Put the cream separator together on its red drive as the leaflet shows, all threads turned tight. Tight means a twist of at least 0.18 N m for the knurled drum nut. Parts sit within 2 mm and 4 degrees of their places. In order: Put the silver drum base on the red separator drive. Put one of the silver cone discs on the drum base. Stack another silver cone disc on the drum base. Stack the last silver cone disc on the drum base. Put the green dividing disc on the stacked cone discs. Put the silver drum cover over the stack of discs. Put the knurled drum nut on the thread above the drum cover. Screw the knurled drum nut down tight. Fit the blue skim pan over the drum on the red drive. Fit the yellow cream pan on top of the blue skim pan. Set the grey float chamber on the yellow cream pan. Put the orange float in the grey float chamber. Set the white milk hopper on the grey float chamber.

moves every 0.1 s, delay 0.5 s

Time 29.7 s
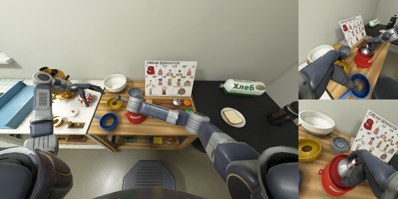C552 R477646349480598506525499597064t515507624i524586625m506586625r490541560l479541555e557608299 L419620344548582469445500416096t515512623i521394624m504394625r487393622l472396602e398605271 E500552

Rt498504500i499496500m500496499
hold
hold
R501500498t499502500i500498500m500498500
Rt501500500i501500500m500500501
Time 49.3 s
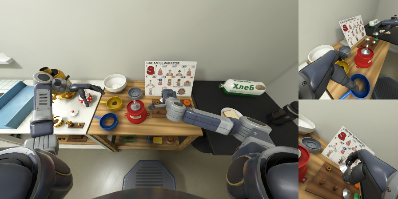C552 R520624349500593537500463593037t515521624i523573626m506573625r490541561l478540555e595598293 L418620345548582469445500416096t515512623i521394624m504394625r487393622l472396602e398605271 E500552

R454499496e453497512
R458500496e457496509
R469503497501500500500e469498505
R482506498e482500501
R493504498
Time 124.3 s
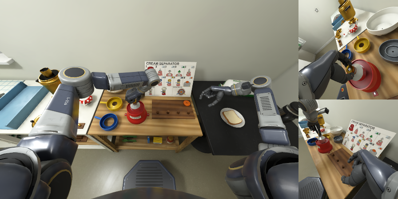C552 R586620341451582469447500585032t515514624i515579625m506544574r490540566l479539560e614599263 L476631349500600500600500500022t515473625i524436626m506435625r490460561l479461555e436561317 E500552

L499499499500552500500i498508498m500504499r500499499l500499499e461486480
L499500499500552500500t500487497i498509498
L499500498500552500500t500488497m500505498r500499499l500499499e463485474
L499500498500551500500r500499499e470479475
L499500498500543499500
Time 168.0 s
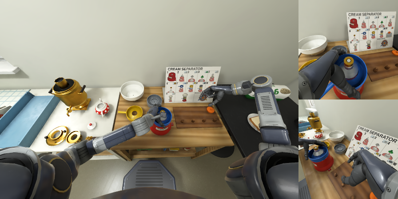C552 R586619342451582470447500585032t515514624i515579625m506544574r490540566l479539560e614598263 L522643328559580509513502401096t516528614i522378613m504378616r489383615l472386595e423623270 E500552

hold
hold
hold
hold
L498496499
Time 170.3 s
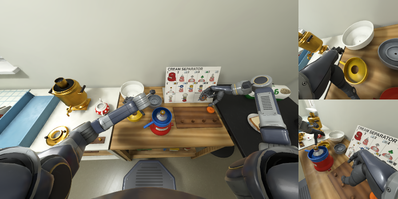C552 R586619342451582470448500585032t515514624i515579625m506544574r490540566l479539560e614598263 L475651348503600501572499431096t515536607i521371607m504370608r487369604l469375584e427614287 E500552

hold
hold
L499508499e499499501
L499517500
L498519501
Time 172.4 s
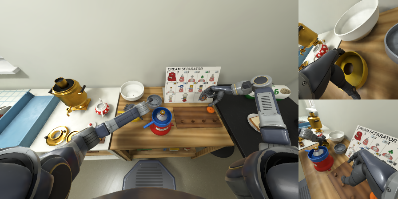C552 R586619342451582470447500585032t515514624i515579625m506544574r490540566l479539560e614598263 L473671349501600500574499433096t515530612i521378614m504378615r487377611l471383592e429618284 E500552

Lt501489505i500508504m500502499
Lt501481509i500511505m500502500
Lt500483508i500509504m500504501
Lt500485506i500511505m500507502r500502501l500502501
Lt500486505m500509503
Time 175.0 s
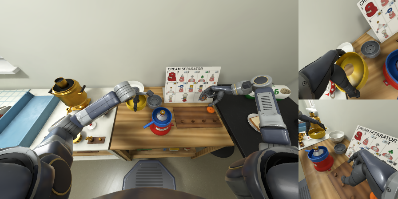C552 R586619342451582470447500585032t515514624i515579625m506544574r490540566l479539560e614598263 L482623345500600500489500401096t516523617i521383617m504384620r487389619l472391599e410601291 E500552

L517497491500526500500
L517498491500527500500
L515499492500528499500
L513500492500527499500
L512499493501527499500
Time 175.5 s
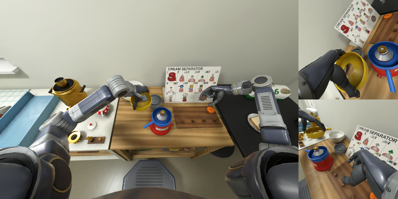C552 R586619342451582470448500585032t515514624i515579625m506544574r490540566l479539560e614598263 L490619341500600500445501416096t515523617i521383617m504384620r488389619l472391599e408598292 E500552

L512499493501527500500
L512499493500527500500t497492503i499513505m500508502e511491513
L512499494500527500500e513491514
L511499494501527499500e516492514
L511499493501527499500
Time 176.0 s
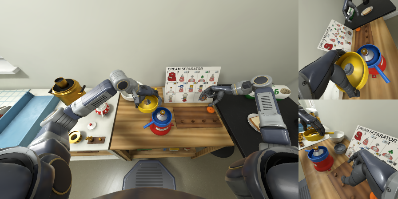C552 R586619342451582470447500585032t515514624i515579625m506544574r490540566l479539560e614598263 L499618337501600500411501454096t516522617i521383617m504384620r488389619l472391599e409595295 E500552

L512500493500527500500
L512500493500527500500
L512499494500527500500
L511499494501527500500
L511499493501527500500e528487513
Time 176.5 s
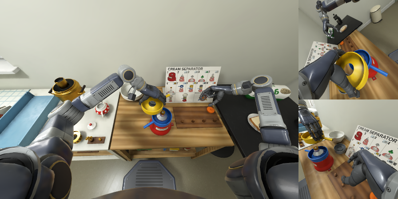C552 R586619341451582470448500585032t515514624i515579625m506544574r490540566l479539560e614598263 L506618334501600500400501504096t515523617i521383617m504384620r488389619l472391599e416591302 E500552

L511499493500527500500e529486512
L511499494500526500500e531487510
L508500495500525500500e531488508
L505501496500522500500t498491503r500505502e526490505
L504505496501514499500
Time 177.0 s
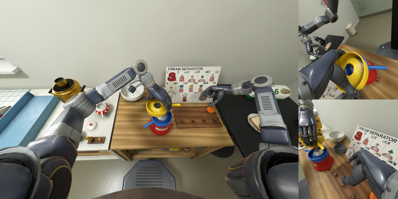C552 R586619341451582470447500585032t515514624i515579625m506544574r490540566l479539560e614598263 L514618331501600500418501557096t515523617i521383617m504384620r488389619l472391599e432585311 E500552

L505509496
L503507497500501500500
hold
Lr501506502
hold
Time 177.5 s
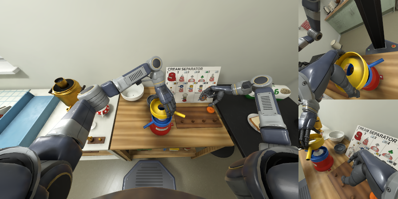C552 R586619341451582470447500585032t515514624i515579625m506544574r490540566l479539560e614598263 L518619329501600499449501586096t515523617i521383617m504384620r488389619l472391599e444580314 E500552

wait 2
L501506499
L502514498
L501520498
L499521499
L499518499
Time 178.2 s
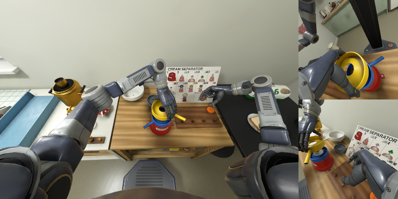C552 R586619341451582470447500585032t515514624i515579625m506544574r490540566l479539560e614598263 L520621328501600499454501589096t516523617i521383617m504385620r487389620l472391599e447581314 E500552

L499514499
L499507499
hold
L499499498
hold
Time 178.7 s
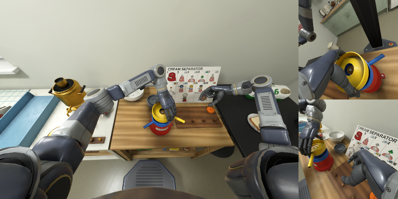C552 R586619341451582470448500585032t515514624i515579625m506544574r490540566l479539560e614598263 L521630328501600499454501589096t516523617i521383617m504385620r487389620l472391599e448585313 E500552

L498500499
L498501500
L497502501
L498503500
L499503499
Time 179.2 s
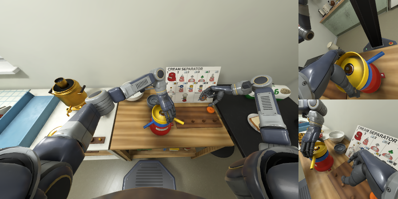C552 R586619341451582470447500585032t515514624i515579625m506544574r490540566l479539560e614598263 L521633328501600499454501589096t516523617i521383617m504385620r487389620l472391599e448586312 E500552

L499503499
L499503499
Lt496491503i500514505m501508502
hold
hold
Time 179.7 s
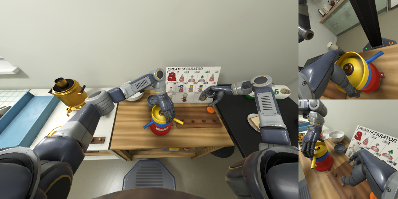C552 R586619341451582470447500585032t515514624i515579625m506544574r490540566l479539560e614598263 L520635328501600499454501589096t516523617i521383617m504385620r487389620l472391599e448587312 E500552

Lt499495502i500507503m500504501r501503501
Lt501500500i499500500m499500500r499500500
Lt501502499i500498499m500498499r500499499l500498499
Lt504503498i500498498m500497498r500497498l500497498
Lt500504497i500497497m500497497r500496497l500496497
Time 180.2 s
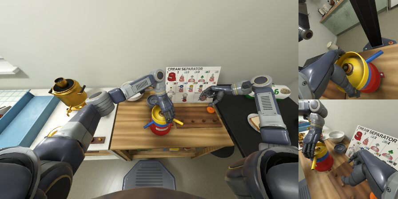C552 R586619341451582470447500585032t515514624i515579625m506544574r490540566l479539560e614598263 L520636328501600499454501589096t516523617i521383617m505385620r487389620l472391599e448587312 E500552

L499500499t498507496i500493494m500492493r500490493l499490491
Lt494510490i500489491m500490491r500483487l498487487
Lt497507493i500492494m500490492r500486489l498489488
Lt499503495i500497497l499495494
Lt501501499
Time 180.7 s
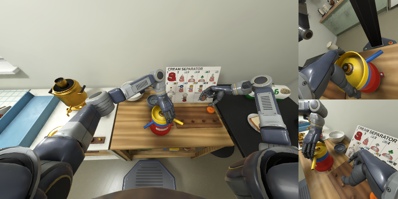C552 R586619341451582470447500585032t515514624i515579625m506544574r490540566l479539560e614598263 L520636328501600499454501589096t519526615i521380615m505381618r487386618l472389597e448587312 E500552

hold
hold
hold
hold
hold
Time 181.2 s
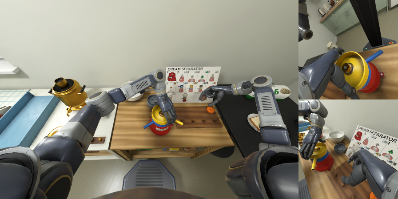C552 R586619341451582470447500585032t515514624i515579625m506544574r490540566l479539560e614598263 L520636328501600499454501589096t515536607i521371607m504370609r487370605l470377586e448587312 E500552

hold
L498493501e500493503
L498482504
L498480507499494500500
L498489508497485501500
L498497510495477502500
L498501511494474502500
L497503514494473502500e487504497
L496504515494473503500
L496504516494472503500
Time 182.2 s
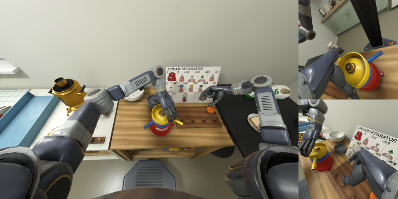C552 R586619341451582470447500585032t515514624i515579625m506544574r490540566l479539560e614598263 L520630331501600498448502585096t515536607i521371607m504370609r487370605l470377586e446585313 E500552

L497504516495472502500
L496504516495473502500
L496504516494473502500
L496504516494473502500e488503497
L496504516495473502500
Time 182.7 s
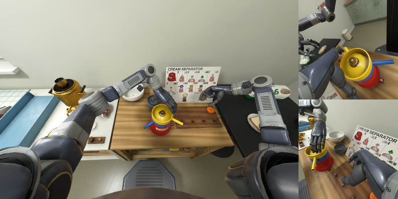C552 R586619341451582470447500585032t515514624i515579625m506544574r490540566l479539560e614598263 L519631338499599486413506549096t515536607i521371607m504370609r487370605l470377586e440588311 E500552

L496504516495473503500
L496504515494473502500
L496504515495473500500
L495505517496472497500e487507492
L494505517496472495500
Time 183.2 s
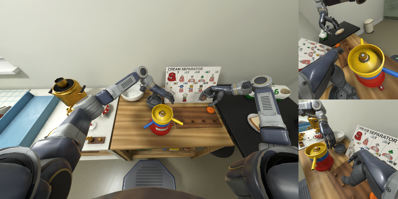C552 R586619341451582470448500585032t515514624i515579625m506544574r490540566l479539560e614598263 L518633347505597476400505498096t515536607i521371607m504370609r487370605l470377586e433591308 E500552

L494505516497473495500
L495505516497473495500
L495505516497472494500
L495505515497472494500
L496505514496473495500e496507493
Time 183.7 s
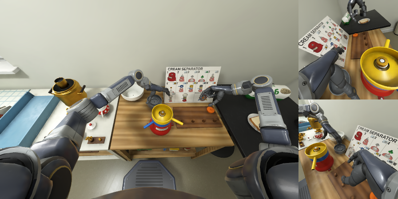C552 R586619341451582470447500585032t515514624i515579625m506544574r490540566l479539560e614598263 L516636356517595472412502453096t515536607i521371607m504370609r487370605l470377586e428594305 E500552

L496506512496473495500e499507494
L496507510496472495500
L497509509496472494500
L497509508497472494500
L497518509498475495500
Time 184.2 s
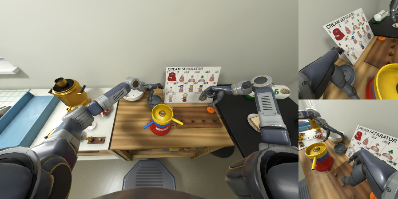C552 R586619341451582470447500585032t515514624i515579625m506544574r490540566l479539560e614598263 L515639366539590482448505415096t515536607i521371607m504370609r487370605l470377586e423600299 E500552

L497534513499481497500
L497540511500488498500e516512493
L497532505501492498500e510509494
L498519500501495499500
L499507498
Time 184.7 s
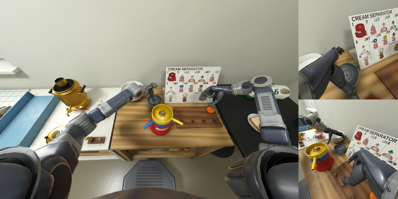C552 R586619341451582470447500585032t515514624i515579625m506544574r490540566l479539560e614598263 L514643372554584500497501400096t515536607i521371607m504370609r487370605l470377586e426608294 E500552

hold
L499499499
hold
hold
hold
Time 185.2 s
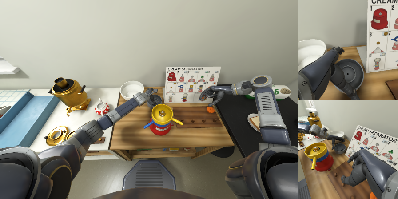C552 R586619341451582470447500585032t515514624i515579625m506544574r490540566l479539560e614598263 L513660377556582512520500402096t515536607i521371607m504370609r487370605l470377586e433615289 E500552

hold
L499498500
hold
L499499499
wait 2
L499509499
L499518499
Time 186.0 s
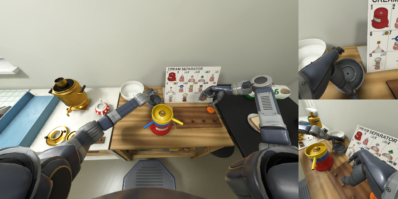C552 R586619341451582470447500585032t515514624i515579625m506544574r490540566l479539560e614598263 L513660377556582512520500402096t515536607i521371607m504370609r487370605l470377586e433614290 E500552

L499521498499499499500
L499518498
L499510499
hold
hold
hold
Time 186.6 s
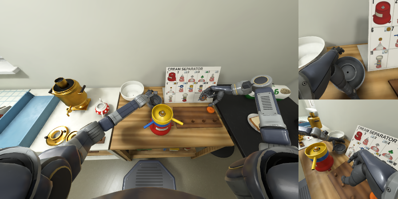C552 R586619341451582470447500585032t515514624i515579625m506544574r490540566l479539560e614598263 L513666377556582512521500402096t515536607i521371607m504370609r487370605l470377586e434616289 E500552

Lt500495504i500504504m500506504r500505504l502505506
hold
Lt500495505m500506505r500505504l501505506
Lt500500501i500505504m500505504r500504504l500505505
Lt500503497i500505504m500504504r500504504l500505505
Lm500505504r500505504
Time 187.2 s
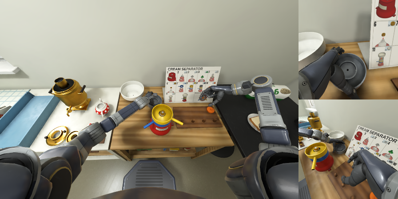C552 R586619341451582470447500585032t515514624i515579625m506544574r490540566l479539560e614598263 L513669377557582512521499402096t515536607i521372608m504371609r487370606l470378587e435616288 E500552

Li500505504m500505504r500506504l500505504
Li500505503m500506503r500506504l500504503
Li500505504m500506504r500505504l500504503
Li500505503m500506503r500505503l500506504
Li500504503m499500500r500505503l500506504
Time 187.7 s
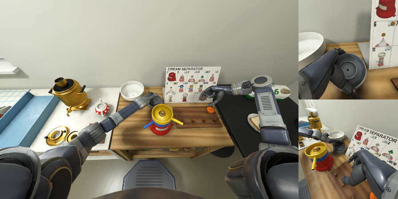C552 R586619341451582470447500585032t515514624i515579625m506544574r490540566l479539560e614598263 L513668377557582512521499402096t515534608i521379614m504379616r487378612l472388596e435616288 E500552

Li500504502r500506503
Lt500495503m500502500l500498498
Lt500490507i500507502m500505502
Lt500486509i500509503m500507502
Lt499487508
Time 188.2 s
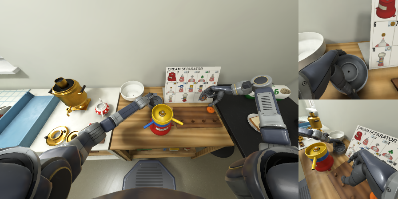C552 R586619341451582470447500585032t515514624i515579625m506544574r490540566l479539560e614598263 L513668377557582512521499402096t516535607i521385619m504386621r487386618l472395602e435616288 E500552

Lt497490505m500505502r500501501l500498499
Lt496493503i499512505m500509503r500503501l500499500
Li499516506m501512504r501505502
Lt495495502i499517506r501506502
hold
